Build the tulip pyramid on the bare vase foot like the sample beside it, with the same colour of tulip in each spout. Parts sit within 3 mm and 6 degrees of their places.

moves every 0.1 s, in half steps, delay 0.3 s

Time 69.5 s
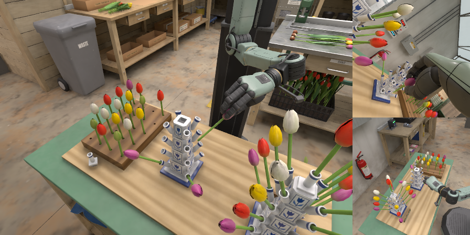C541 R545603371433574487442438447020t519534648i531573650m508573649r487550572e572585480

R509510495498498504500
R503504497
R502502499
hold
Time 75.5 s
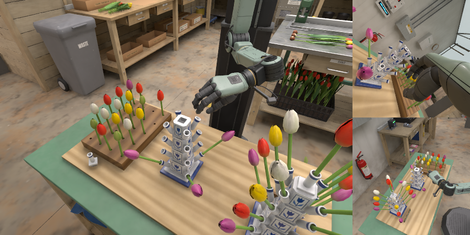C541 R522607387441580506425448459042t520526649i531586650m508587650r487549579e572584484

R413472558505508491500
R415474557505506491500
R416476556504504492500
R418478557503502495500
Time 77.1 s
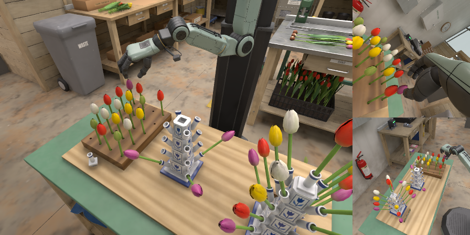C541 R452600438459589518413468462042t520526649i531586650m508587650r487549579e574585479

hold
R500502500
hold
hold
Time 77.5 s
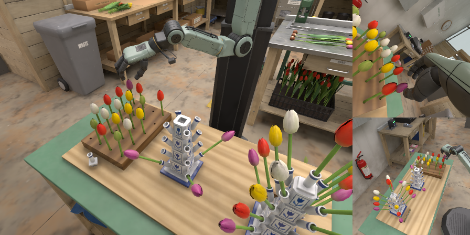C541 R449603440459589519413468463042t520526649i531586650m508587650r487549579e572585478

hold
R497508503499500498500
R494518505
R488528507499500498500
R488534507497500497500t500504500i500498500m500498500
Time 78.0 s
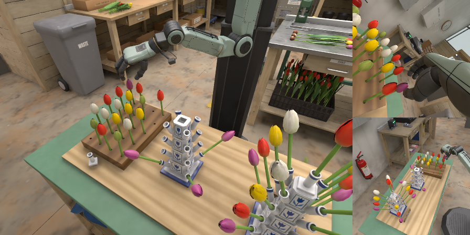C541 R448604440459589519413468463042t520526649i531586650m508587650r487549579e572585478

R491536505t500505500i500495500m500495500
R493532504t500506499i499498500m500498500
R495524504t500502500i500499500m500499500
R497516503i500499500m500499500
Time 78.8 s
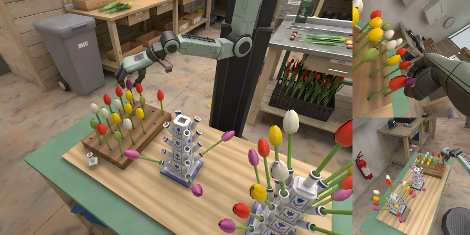C541 R445615442461590518412470463034t520531649i531583650m508584650r487549579e572585477

Rt500504500i500496500m500495500
Rt500505500i500495500
Rt500506500i500494500m500495500
Rt500500499i500495500m500495500
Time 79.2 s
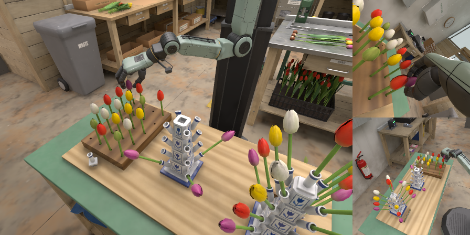C541 R445616442461590518412469463032t520531649i531582650m508582650r487549580e572585478

Rt500502499i500499499m500499499
Rt500506498i499498499m500499499r500500497
Rr500500496
hold
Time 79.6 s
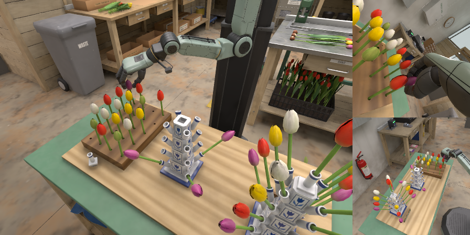C541 R445615442461590518412469463024t519534649i531577651m508577650r487549580e572585478

Rt501505499r500500496
hold
Rr500500497
Rr500501497
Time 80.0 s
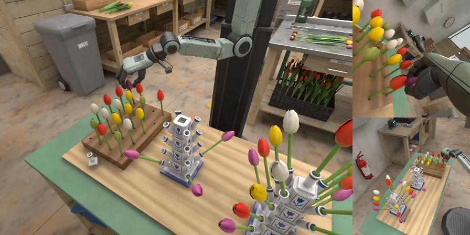C541 R445616442461590518412469463023t519535648i531578650m508577649r487549576e572585478

R500498500
R500490500
R500478500
R497462500
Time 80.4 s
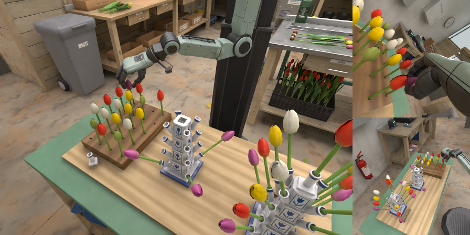C541 R445616442461590518412469463023t520536648i530578650m508577649r487549572e572585477

R497448500498502501500
R497430500493506501500
R500416500489512499500
R507406499484518503500
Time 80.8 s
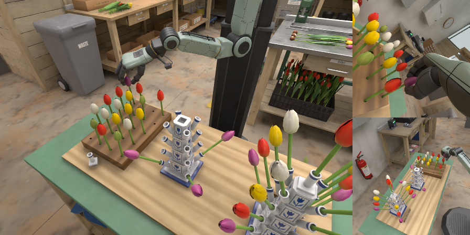C541 R445609442461590518412469463023t520536648i530578650m508577649r487550571e571585477

R517402496479524507500
R532404492477526506500
R546412483475526505500
R558426473474524500500
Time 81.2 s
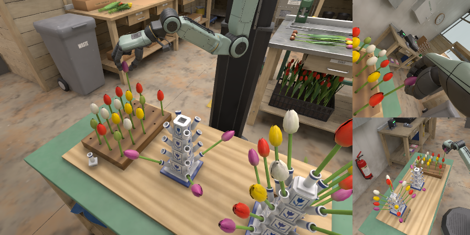C541 R446590441461591512410464476022t520536648i530578650m508577649r487550571e567584476

R567442465476522496500
R571464460477518491500
R574486455476516486500
R573512450476514481500t500503499i500497499m500498499
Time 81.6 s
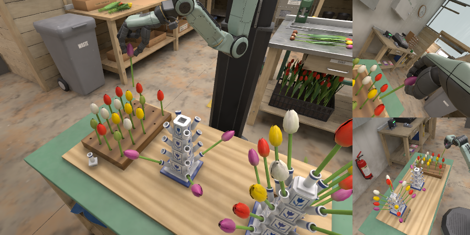C541 R457572437460592502408460501022t520536648i530578650m508577649r487550571e566584474

R572534449477512478500
R565552449477510475500
R555566450478508474500
R546578452481506474500
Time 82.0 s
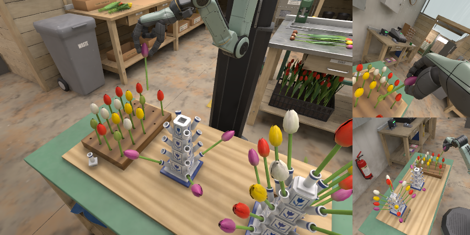C541 R473571426469595489406472519022t520536648i531577650m508577649r487550571e567584473

R538584455481506477500
R530588457482508478500
R525588458482508478500
R519578464485506481500
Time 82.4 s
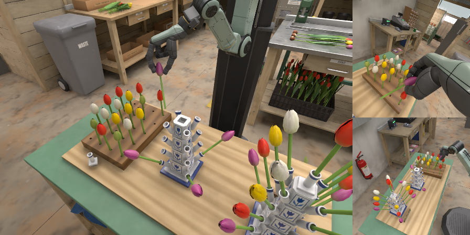C541 R486586415486596476404493528022t519536648i531577650m508577649r487550571e571585475

R513566469487506485500
R507544476492506491500
R503522485495504497500
R504508492
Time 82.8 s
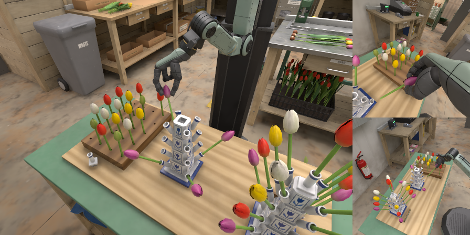C541 R491604406498594465406510533022t519536648i531577650m508577649r487550571e574585479

R502504499499500498500
R500500500
hold
hold
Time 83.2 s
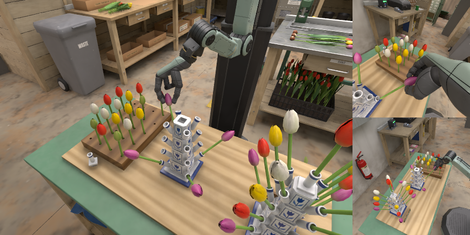C541 R492609403500592462407514535022t519536648i531577650m508577649r487550571e574585479

R500500500
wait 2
R503504497500502503500
R505508496497506505500
R508510494497506505500
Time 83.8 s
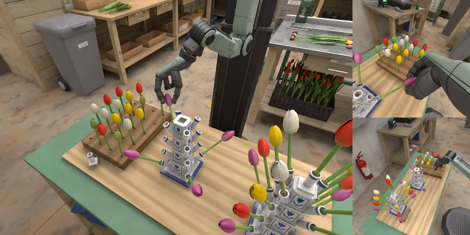C541 R492609403500592462408515535022t519536648i531577650m508577649r487550571e574585479

R506512492498504504500
R505514488
R503514487500502500500
R503512487
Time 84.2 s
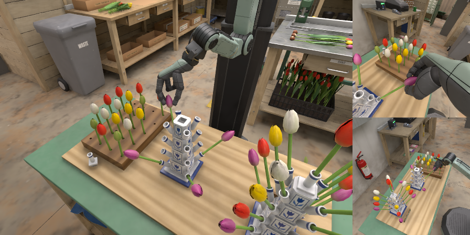C541 R493611401496592460408513538022t519536648i531577650m508577649r487550571e575585480

R504510489
hold
R502502499
R500500500
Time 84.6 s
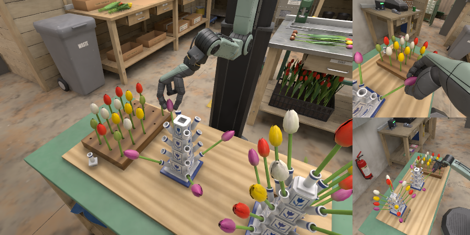C541 R494614399495592460409512539022t519536648i531577650m508577649r487550571e574585480

hold
R499500498
R501506494498500501500
R502512490
R504516489497500500500
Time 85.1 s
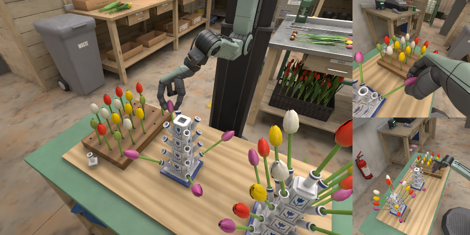C541 R494614398495592460409512539022t519536648i531577650m508576649r487550571e574585480

R503518487496500498500
R503518487
R504514489497500500500
R504510492
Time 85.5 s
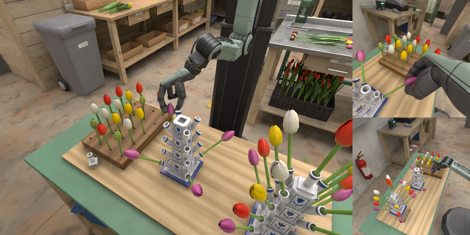C541 R495617396495591459409513539022t519536648i531577650m508576649r487550571e574585480

R501508494t500503500i500499500m500499500
R500504497t500501500m500499500
Rt500499500i500501500m500501500
hold
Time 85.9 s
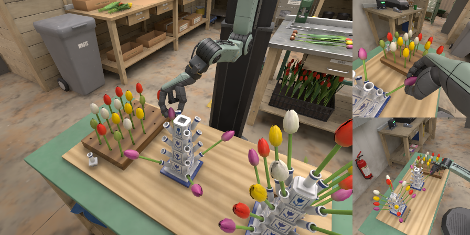C541 R495620394495590457409514539022t519536648i531577650m508577649r487550571e574585480

Rt500498500i500501500m500501500
Ri500501500m500502500
Rt500497500i500503500m500503500
Rt501495500i500505500m500505500r500499502
Ri500505500m500505500r500499505
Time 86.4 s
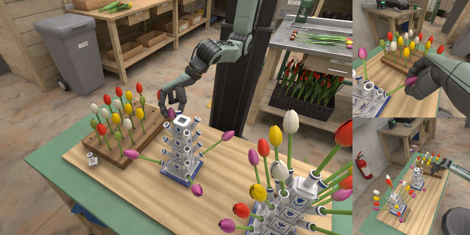C541 R495620394496590457409514539025t519534648i531578650m508578649r487550571e574585480

Rt500496500r500499506
Rr500500505
Rr500500504
hold
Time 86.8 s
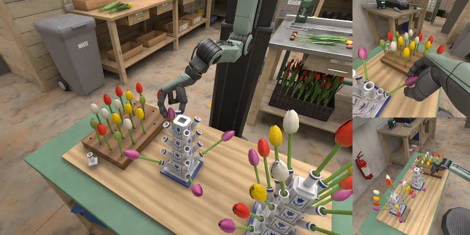C541 R495620394496590457409514539034t520530648i531583650m508583649r487549575e574585480

hold
Rm500500501
Rt500500501
R500494503t500497500i500503500m500503500
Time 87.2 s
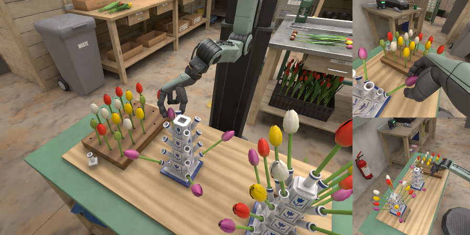C541 R495620394496590457409514539037t519528648i531584650m508584649r487549579e574585480

R499486511
R497476521t500498500m500502500
R496464529
R492462528503498500500
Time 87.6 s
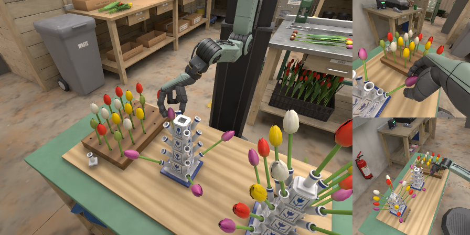C541 R495619394495590457409514538040t519527648i531585650m508585650r487549580e574585480

R482468512505492503500
R462468492511486507500
R440462474518484509500
R423456460522480511500
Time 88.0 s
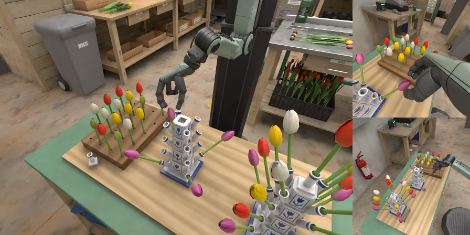C541 R494612400496591458408513537042t519526649i531587650m509587650r487549580e575585481

R415454453523478512500
R414458452523476515500
R417464446520474515500
R415476443519472513500
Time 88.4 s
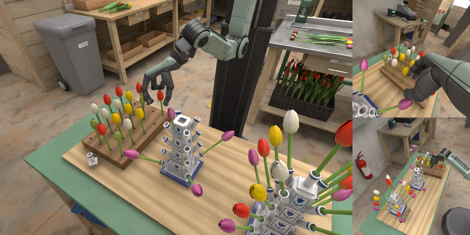C541 R480604394494595470403502525042t519526649i531587650m509587650r487549580e566584470

R413488442519472513500
R410502442516472513500
R410514444515472511500
R415520453514474507500
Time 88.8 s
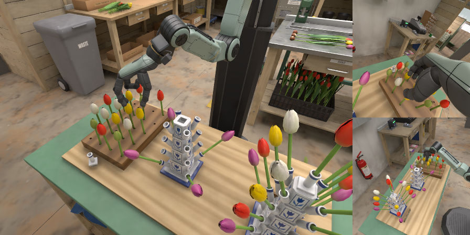C541 R460597382490598484401490504042t519526649i531587650m509587650r487549580e552580454

R427522462511476507500
R449520472508480506500
R474516485505488506500
R491508495503494503500
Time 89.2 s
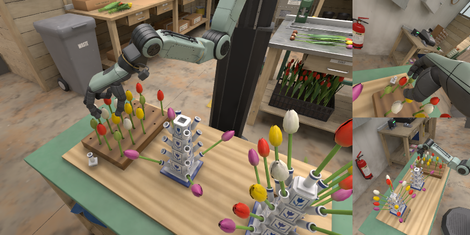C541 R441600371486599494403485482042t519526649i531587650m509587650r487549580e538572444

R499504498
hold
R502504499498500501500
R500502500
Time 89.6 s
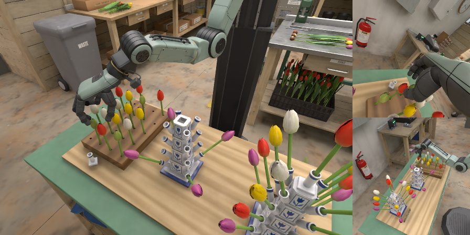C541 R435602369484599497405484473042t519526649i531587650m509587650r487549580e533569441

hold
hold
hold
R500508500
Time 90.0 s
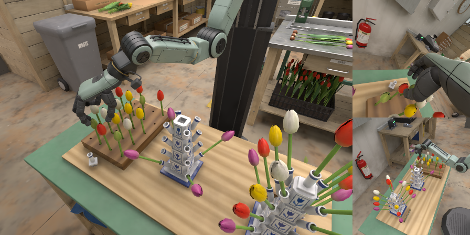C541 R435603368483599496405483473042t519526649i531587650m509587650r487549580e534569441

R498518501t500502500i500499500m500498500
R497532503499500498500t500505500i500496500m500495500
R497538503
R497538503t500501500i499500500m500499500
R497532500t501505499i500498500m500498499r500500498
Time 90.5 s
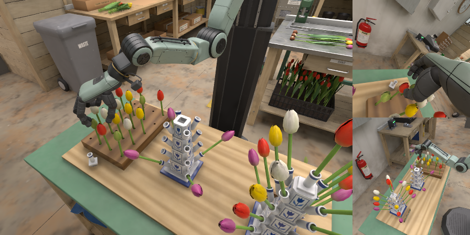C541 R435605369484599496405483473042t519526649i531587650m508586650r487549580e534569441

R499524498t500499500i500500501m500499500r499500500
R500516500t500503500i500498500m500497500r500500499
R500508500t500503500i500498500m500498500r500500497
Rt500499500m500501500r500500501
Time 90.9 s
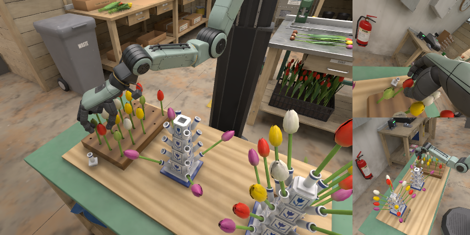C541 R434613369484599496405484473034t519530648i530584650m508583650r487549579e534570442

R500500500t500498500i500499500
Rt500500501i500498500m500499500
Rt500504500i500495500m500495500
Ri500495500
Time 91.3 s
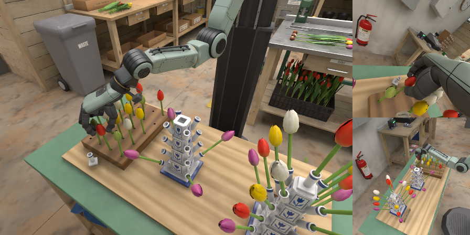C541 R434615369484599495405484473029t520533648i531581650m508580650r487549577e534570442

Rt500505500i500495500m500495500
Rt500499500i500499500m500495500
Rt500501500i500499500m499500500
Rt500505498i500497499m500499499r500500498
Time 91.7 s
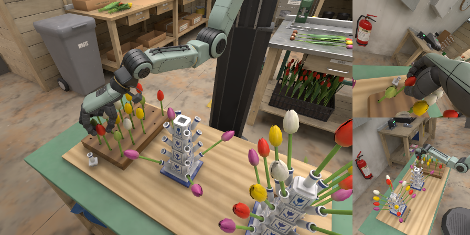C541 R434615369484599495405483473025t519534649i531578650m508577650r486549580e534570442

Rm500500499r500500496
Rt500505499m500498499
Rr500500496
Rr500501497
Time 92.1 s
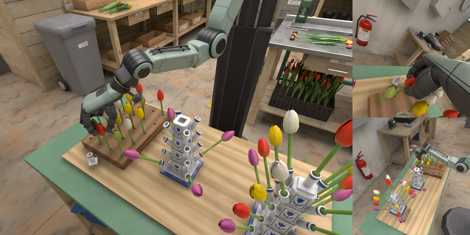C541 R434615369484599495405483473024t519534649i531576650m508576650r486549579e534570442

hold
hold
R500488500
R500476500i499497500r500500499
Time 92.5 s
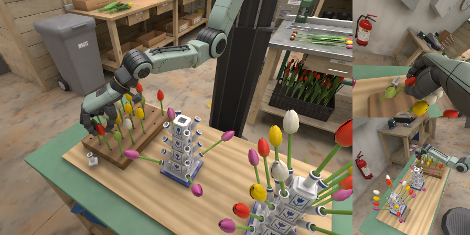C541 R434615369484599495405483473022t519535648i531576650m508576649r486549574e534570442

R499460498
R499448498
R499452496503496500500t501505499m500498500
R504464489504492502500
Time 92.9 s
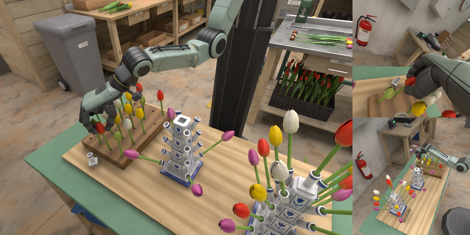C541 R434613369484599495405483473021t519535648i531575650m508576649r486550573e534570442

R518474465505486503500i500497499r500500499
R534480438508478506500t500505499m500498499
R546484418509472508500
R553486410508470509500
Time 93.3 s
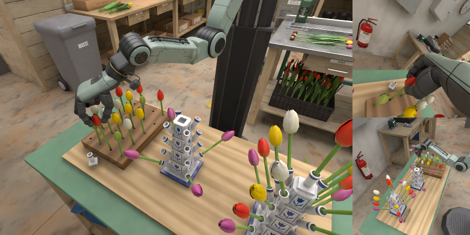C541 R434603368483599496406483470021t520535648i531575650m508575650r486550573e533569441

R558486410508468509500
R565488415511466507500
R570486419513466503500
R577488424514468501500
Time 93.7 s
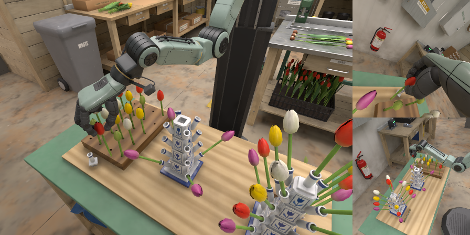C541 R443599351478598499415480451020t519535649i531574650m508575649r486550572e535567434

R583488431519470498500
R590488439522472495500
R593488447523476494500
R596488452526480494500
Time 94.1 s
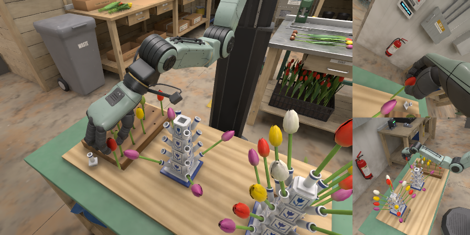C541 R459596333474597503431483430020t519535649i531574650m508575649r486550572e538564426

R599486457528484493500
R601486459529486491500
R602488460531490493500
R600490464532492495500
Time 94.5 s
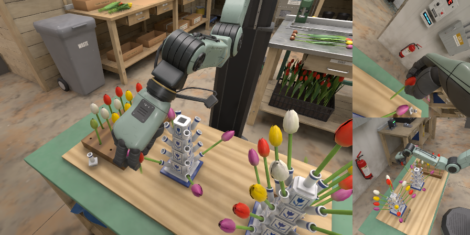C541 R480594322476596516445500416020t519536648i531574650m508575649r486550572e543558416

R590492470529492497500
R573492476523492497500
R545496486516492497500
R518500493509494498500
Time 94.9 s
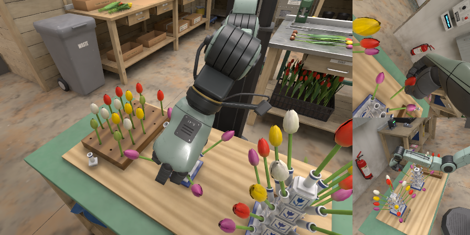C541 R502591314478591536453522415020t519536648i531574650m508575649r486550572e550547402

R504502499
R500500500502500499500
hold
hold
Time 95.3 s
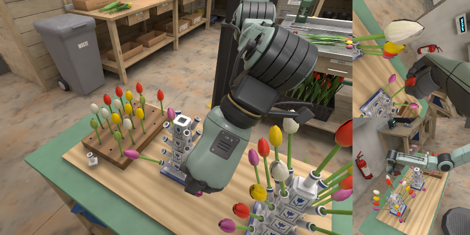C541 R513590311476585547458534416020t519536648i531574650m508575649r486550572e554539395

hold
hold
hold
R502504506497498500500
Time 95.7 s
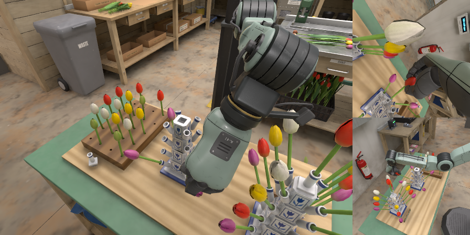C541 R513590311477585547458535416020t519536648i531574650m508575649r486550572e554538394

R505510512
R504514515497498503500
R503514516
R500514516
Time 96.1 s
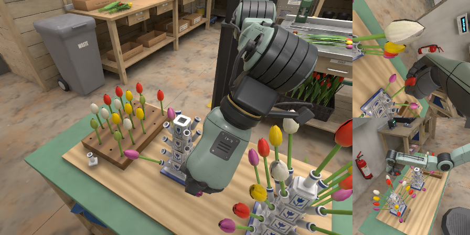C541 R513591312477585546459534416020t519536648i531574650m508575649r486550572e554539395

R497514513
R498514510
R498512510
hold
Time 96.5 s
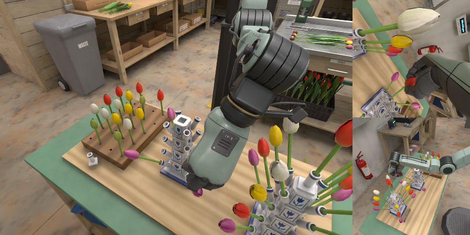C541 R514594315475586545459533415020t519536648i531574650m508575649r486550572e555545399

hold
R500500500
hold
hold
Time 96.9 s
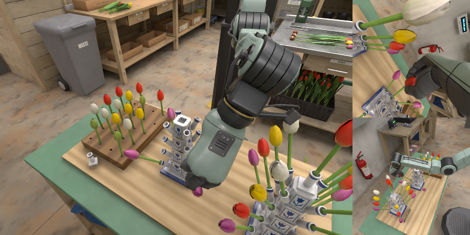C541 R513596317475586545459533415020t519536648i531574650m508575649r486550572e555547401

R500506503
R499514508
R499518511503500500500
R496520511
R498518510503500500500
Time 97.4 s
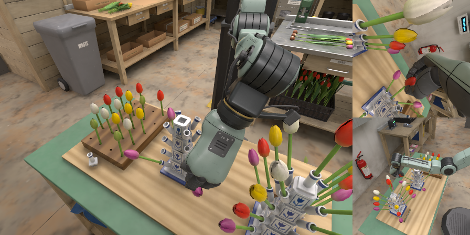C541 R513597317475586545459533415020t519536648i531574650m508575649r486550572e555548401

R498516510
R498512507
R499508506501500502500t500504499m500499500
R500504503t500501500i500499500
